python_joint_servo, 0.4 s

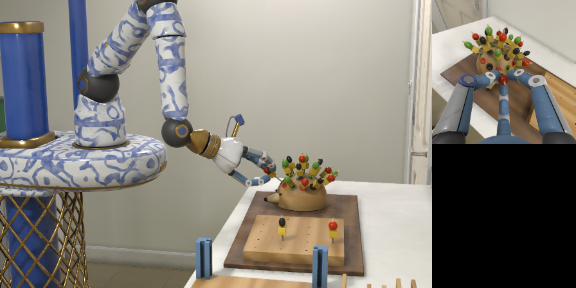R joints 31 43 -8 125 109 64 -60, 541 -109 112, 79 43 -44, 36 -90 -24, 15, tips 0 -16 146, 12 6 146, -14 8 146. Torso joints 571. Base. Camera 765 -1654 503, -22 95 -20, 98 22 -1
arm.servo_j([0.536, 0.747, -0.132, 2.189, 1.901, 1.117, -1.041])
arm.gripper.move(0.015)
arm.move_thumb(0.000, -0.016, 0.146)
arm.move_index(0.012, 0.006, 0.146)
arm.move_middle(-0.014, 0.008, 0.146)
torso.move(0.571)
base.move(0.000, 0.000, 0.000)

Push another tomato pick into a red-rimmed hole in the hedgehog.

arm.servo_j([0.533, 0.751, -0.130, 2.185, 1.906, 1.114, -1.042])
arm.gripper.move(0.000)
arm.move_thumb(0.000, -0.011, 0.144)
arm.move_index(0.007, 0.003, 0.143)
arm.move_middle(-0.009, 0.004, 0.143)
